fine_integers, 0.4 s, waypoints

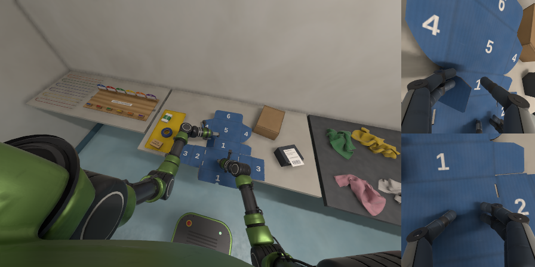R 521 -50 823, 54 -8 -84, 0 -100 9, 43, tips 0 -30 145, 12 30 146, -12 29 146. L 654 75 878, 44 -43 -79, 3 -87 49, 44, tips 0 31 146, 12 -30 147, -12 -31 147. Base. Head 15 55. Camera 99 18 1698, 56 15 -82, 26 -97 0
52061,-5043,82267,29284,390,8550,4278,0,-3044,14533,1152,2975,14632,-1152,2912,14631,65430,7503,87806,25770,1997,5857,4426,0,3085,14564,1152,-2982,14655,-1151,-3120,14699,0,0,0,2610,9590

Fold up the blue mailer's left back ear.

52008,-5113,81247,29219,418,8386,5313,0,-3987,14666,1151,2984,14626,-1151,3023,14666,66339,4709,85186,26331,1852,5985,4217,0,3105,14643,1152,-2993,14649,-1152,-2620,14599,0,-23,-2,2637,9602
